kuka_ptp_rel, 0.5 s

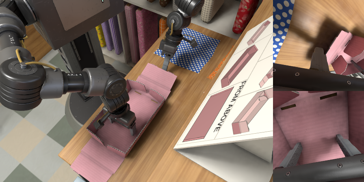R joints 102 15 -122 104 -59 5 70, 496 -138 15, 0 0 -100, -96 -29 0, 88. L joints 102 43 -124 133 -36 -15 -160, 410 158 41, 13 -45 -88, 48 -75 45, 0. Torso joints 627. Base. Camera 908 -316 887, -48 30 -83, 63 78 -8

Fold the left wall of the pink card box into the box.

R: PTP_REL {A1 -0.85, A2 -0.43, A3 -0.27, A4 -1.11, A5 0.15, A6 -0.18, A7 -0.62}
L: PTP_REL {A1 -1.07, A2 -0.52, A3 0.08, A4 -0.96, A5 0.37, A6 -0.23, A7 -0.58}
SET_torso({t1 -0.8})
